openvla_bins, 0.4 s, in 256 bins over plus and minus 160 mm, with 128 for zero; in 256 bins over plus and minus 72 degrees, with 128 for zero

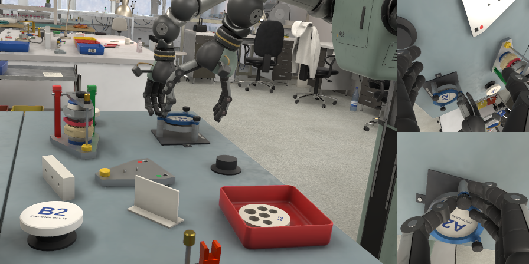R -109 -63 1279, -9 96 27, -61 -27 74, 17, tips 0 -17 144, 23 15 146, 0 18 147, -23 15 146. L -9 -74 1013, -46 79 40, -89 -39 -25, 112, tips 0 66 145, 23 -64 147, 0 -64 147, -23 -64 146. Base. Camera 1241, 8 -96 -27

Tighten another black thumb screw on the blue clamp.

128 128 129 121 211 152 3 128 132 126 128 124 127 128 123 127 128 124 127 128 128 128 128 128 128 227 128 128 128 128 128 128 128 128 128 128 128 128 128 128 128
